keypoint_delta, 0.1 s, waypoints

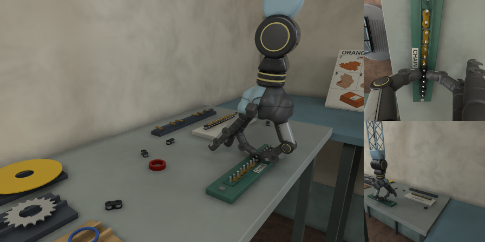R 183 273 586, -6 100 5, -77 -8 63, 9, tips 0 -19 159, 30 109 170, 0 14 160, -30 98 176. Camera 1159, 0 30 95, 100 0 0

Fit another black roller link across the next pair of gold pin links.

R499500500508500495495500505t500495500i500507494m500506500r500513492
